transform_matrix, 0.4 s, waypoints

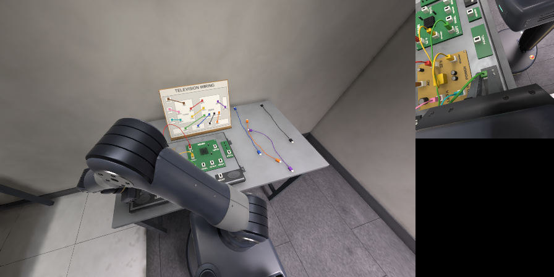R 281 314 108, -1 -58 -81, -100 0 0, 15. Base. Head -15 51. Camera 14 136 722, 61 -16 -78, -26 -97 0
matrix: 0.001 -1.000 -0.005 0.281 -0.812 0.002 -0.584 0.314 0.584 0.005 -0.812 0.108; gripper: 0.015
base: 0.000 0.000 0.000
head: -0.262 0.889

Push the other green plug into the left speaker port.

matrix: 0.002 -1.000 -0.004 0.282 -0.813 0.001 -0.582 0.313 0.582 0.004 -0.813 0.100; gripper: 0.000
head: -0.261 0.888
